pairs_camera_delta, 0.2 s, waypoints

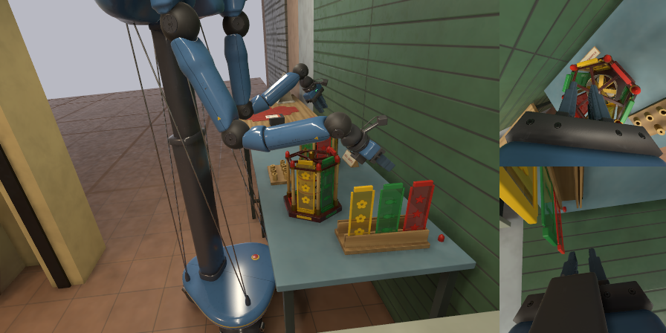R 427 -7 869, 79 49 36, -16 -41 90, 24. L 371 -297 1410, 59 68 44, -61 73 -31, 24. Base. Camera 1447, -9 -90 -42

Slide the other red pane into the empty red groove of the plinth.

R: position x=+57 y=+27 z=-42 rotation rx=+0.6 ry=+7.4 rz=+3.7 | L: position x=+0 y=+1 z=+0 rotation rx=-0.5 ry=+0.3 rz=+0.3 | base forward=+0 left=+0 turn_left=+0.0
